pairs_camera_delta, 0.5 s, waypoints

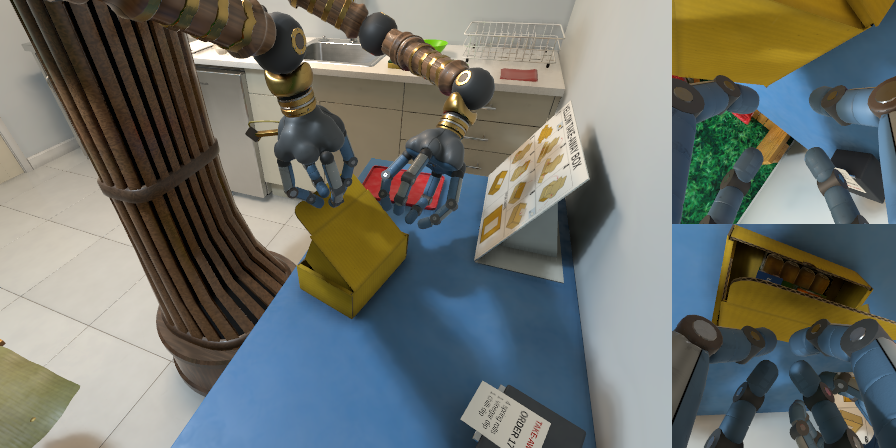R -15 -56 712, 25 73 63, 85 -48 22, 23, tips 0 -22 177, 20 0 176, 0 21 176, -21 0 176. L 144 -25 749, -47 88 3, 43 20 88, 65, tips 0 42 179, 42 0 179, 0 -42 179, -42 0 179. Base. Camera 1408, -3 -78 -62

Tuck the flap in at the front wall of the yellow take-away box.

R: position x=+17 y=-50 z=+61 rotation rx=+0.1 ry=+7.4 rz=+19.4 grip=-8 thumb thumb_x=+0 thumb_y=+5 thumb_z=-1 index index_x=-6 index_y=+0 index_z=-1 middle middle_x=+0 middle_y=-7 middle_z=-1 ring ring_x=+7 ring_y=+0 ring_z=-1 | L: position x=-9 y=+71 z=+15 rotation rx=-2.5 ry=-5.1 rz=+8.0 grip=-1 thumb thumb_x=+0 thumb_y=-2 thumb_z=+0 index index_x=+0 index_y=-1 index_z=+0 middle middle_x=+1 middle_y=+1 middle_z=+0 ring ring_x=-1 ring_y=+0 ring_z=+0 | base forward=+0 left=+0 turn_left=+0.0
